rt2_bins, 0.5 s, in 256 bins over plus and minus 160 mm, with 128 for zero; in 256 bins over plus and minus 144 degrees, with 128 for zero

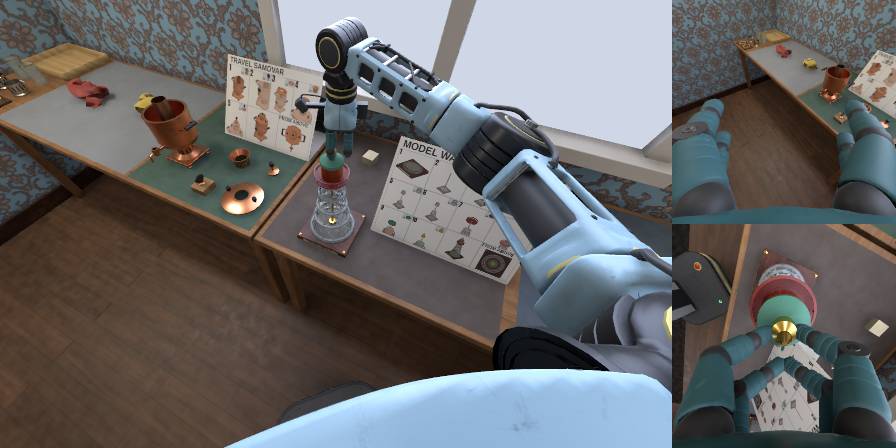R 600 -187 315, 2 0 -100, 93 -38 2, 16, tips 18 -16 130, 19 16 131, -19 5 128, -19 -5 128. L 471 500 508, 91 16 -38, 17 -98 0, 112, tips 19 66 131, 19 -66 131, -19 -66 131, -19 66 131. Base. Head -18 54. Camera 124 -22 722, 56 -18 -81, -31 -95 0

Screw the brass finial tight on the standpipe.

0 124 131 128 128 128 109 253 128 128 128 128 128 128 128 128 128 128 128 128 128 128 128 128 128 128 0 128 128 128 128 128 128 128 128 128 128 128 128 128 128 128 128 128
